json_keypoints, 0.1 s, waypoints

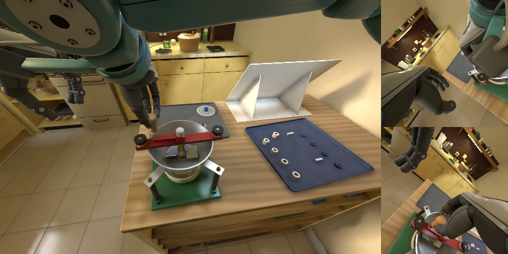R 410 99 1115, -1 -3 -100, 100 0 -1, 19, tips 15 30 124, 24 64 125, 6 64 125. L 383 244 1163, 0 -1 -100, -99 14 0, 36, tips 15 -21 124, 24 -72 125, 7 -72 125. Base. Camera 180 3 1299, 74 2 -67, 3 -100 0
{"right": {"points": [410.8, 102.8, 1234.8, 390.2, 98.6, 1115.0, 429.3, 98.8, 1114.7], "thumb": [15.1, 30.0, 124.0], "index": [24.0, 64.1, 125.1], "middle": [5.6, 64.2, 125.4]}, "left": {"points": [382.6, 244.3, 1282.7, 355.3, 247.6, 1162.6, 410.4, 239.8, 1162.8], "thumb": [15.5, -21.4, 124.1], "index": [23.7, -71.8, 125.1], "middle": [6.5, -72.0, 125.2]}, "base": [0.0, 0.0, 0.000]}

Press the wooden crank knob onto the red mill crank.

{"right": {"points": [412.7, 100.9, 1230.8, 399.4, 97.0, 1111.0, 424.0, 97.1, 1110.8], "thumb": [16.2, 46.8, 119.0], "index": [22.8, 56.4, 123.0], "middle": [5.4, 55.4, 122.2]}, "left": {"points": [382.2, 244.1, 1283.3, 355.2, 247.8, 1163.2, 409.4, 239.8, 1163.3], "thumb": [15.9, -21.4, 124.1], "index": [24.5, -72.8, 126.0], "middle": [5.8, -72.3, 125.3]}, "base": [0.1, -0.2, 0.000]}
